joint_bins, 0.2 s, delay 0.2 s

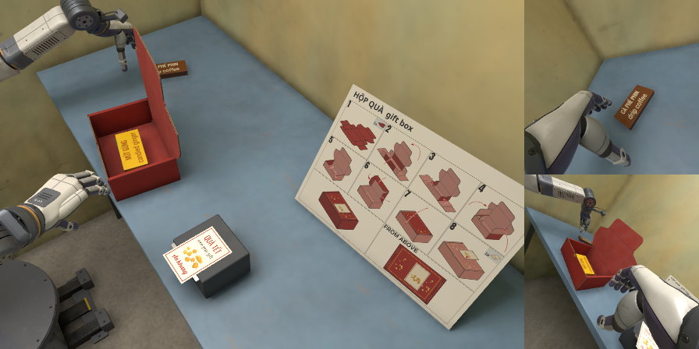R joints 21 43 -20 105 82 -55 -36, 545 -178 960, 21 33 -92, 51 77 39, 60, tips 15 9 125, 21 84 125, 4 84 126, -12 85 122, -28 87 109. L joints 30 12 7 83 -16 -84 53, 639 420 890, 15 -8 -99, -46 -89 0, 96, tips 15 11 123, 21 -103 125, 4 -104 125, -13 -105 122, -27 -100 105. Torso joints 748. Camera 781 -718 1604, 14 64 -76, 98 -22 -1

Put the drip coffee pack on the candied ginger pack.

128 128 128 128 129 128 127 160 128 128 128 128 128 128 128 128 128 128 128 128 128 128 128 153 125 126 80 111 139 164 255 128 128 128 128 128 128 128 128 128 128 128 128 128 128 128 128
